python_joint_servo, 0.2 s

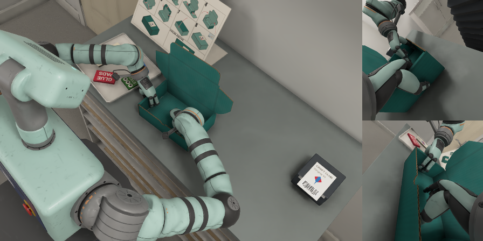R joints 53 36 -58 103 71 -66 25, 452 -9 30, 0 0 -100, 47 88 0, 59, tips 13 -10 103, 13 87 105, 5 37 62. L joints 42 47 -43 95 110 -75 -33, 453 136 20, 0 -5 -100, -1 100 -5, 3, tips 14 -34 103, 18 -49 105, 3 -48 102. Torso joints 250. Base. Camera -15 -462 1110, 39 36 -85, 72 -69 4
right.servo_j([0.920, 0.630, -1.020, 1.791, 1.235, -1.153, 0.443])
right.gripper.move(0.059)
right.move_thumb(0.013, -0.010, 0.103)
right.move_index(0.013, 0.087, 0.105)
right.move_middle(0.005, 0.037, 0.062)
left.servo_j([0.737, 0.826, -0.759, 1.657, 1.916, -1.301, -0.569])
left.gripper.move(0.003)
left.move_thumb(0.014, -0.034, 0.103)
left.move_index(0.018, -0.049, 0.105)
left.move_middle(0.003, -0.048, 0.102)
torso.move(0.250)
base.move(0.000, 0.000, 0.000)

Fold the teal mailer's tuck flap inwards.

right.servo_j([0.923, 0.629, -1.023, 1.772, 1.253, -1.139, 0.403])
right.move_index(0.013, 0.089, 0.103)
left.servo_j([0.733, 0.826, -0.757, 1.657, 1.917, -1.299, -0.574])
left.gripper.move(0.000)
left.move_thumb(0.016, -0.061, 0.087)
left.move_index(0.016, -0.026, 0.093)
left.move_middle(0.005, -0.032, 0.091)
